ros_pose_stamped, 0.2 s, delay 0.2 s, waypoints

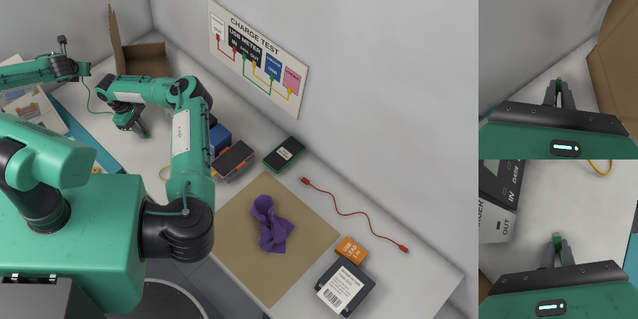R 616 -24 13, -16 -39 -90, -92 40 -1, 15. L 831 206 96, 69 -4 -72, -6 -100 0, 12. Base. Camera -310 -341 1301, 54 -1 -84, 2 -100 2
right_pose: {position: {x: 0.6164, y: -0.0241, z: 0.0132}, orientation: {x: 0.534, y: -0.817, z: 0.123, w: 0.180}}
right_gripper: {position: 0.0150}
left_pose: {position: {x: 0.8314, y: 0.2062, z: 0.0961}, orientation: {x: 0.927, y: -0.026, z: 0.373, w: 0.011}}
left_gripper: {position: 0.0119}
base: {forward: 0.0000, left: 0.0000, turn_left: 0.000}

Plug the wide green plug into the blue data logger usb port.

right_pose: {position: {x: 0.6150, y: -0.0283, z: 0.0415}, orientation: {x: 0.528, y: -0.820, z: 0.123, w: 0.182}}
right_gripper: {position: 0.0000}
left_pose: {position: {x: 0.8088, y: 0.1818, z: 0.1290}, orientation: {x: 0.928, y: -0.026, z: 0.373, w: 0.009}}
left_gripper: {position: 0.0000}
base: {forward: 0.0001, left: -0.0002, turn_left: 0.001}
